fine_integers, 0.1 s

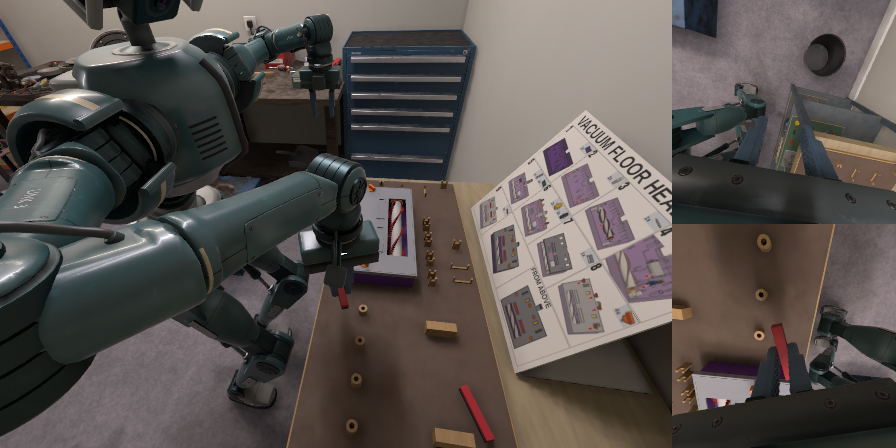R 380 -224 92, 0 0 -100, -95 -33 0, 11. L 260 346 165, 0 1 -100, 100 0 0, 40. Base. Camera 430 -528 507, -13 74 -66, 99 14 -4
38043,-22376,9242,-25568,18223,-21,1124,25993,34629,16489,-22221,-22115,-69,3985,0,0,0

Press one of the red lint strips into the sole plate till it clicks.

38646,-19694,10204,-25237,18671,-14,4,26004,34632,16480,-22222,-22114,-67,3986,-13,10,0
